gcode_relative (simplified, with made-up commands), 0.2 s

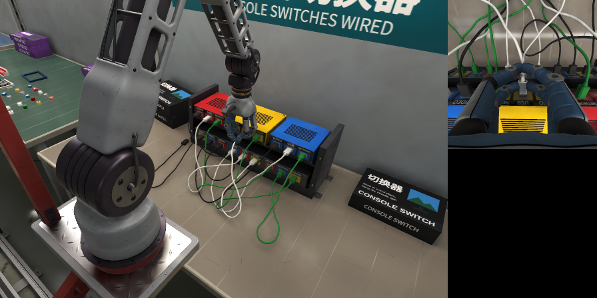R 725 10 969, 0 -2 -100, -1 100 -2, 0, tips 19 -4 147, 18 5 146, -18 13 145, -18 -12 145. Base. Camera 66 -386 1481, 66 46 -59, 58 -81 2

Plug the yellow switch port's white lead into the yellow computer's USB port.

G91 G1 X0.7 Y0.1 Z-0.2
